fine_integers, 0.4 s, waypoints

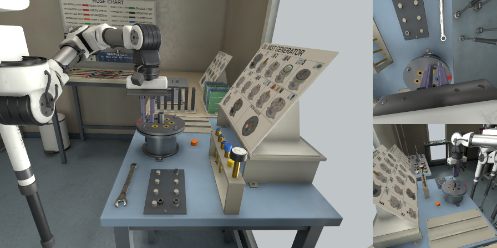R 542 16 996, 0 -1 -100, -99 13 0, 12. Camera 485 -579 1237, 26 88 -40, 96 -27 5
54156,1603,99553,20664,-23624,123,1234

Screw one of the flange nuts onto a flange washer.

53261,3778,99920,23312,-21075,40,963
